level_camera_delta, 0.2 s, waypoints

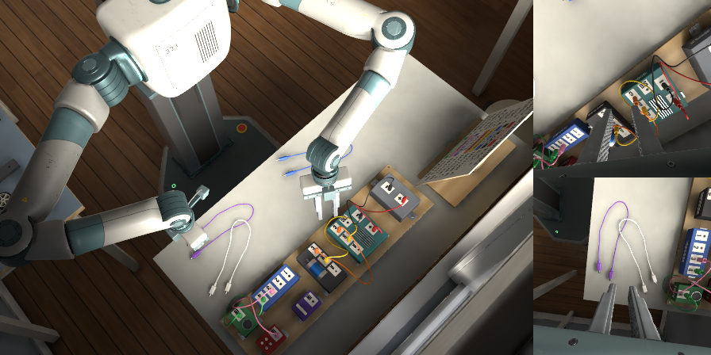R -297 1378 401, 0 100 1, 67 1 -74, 22. L 65 1436 489, 5 97 -26, 98 1 21, 33. Base. Camera 1589, -7 92 39, 100 7 0

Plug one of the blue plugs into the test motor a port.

R500500500 L495496535523467508500 B500500500
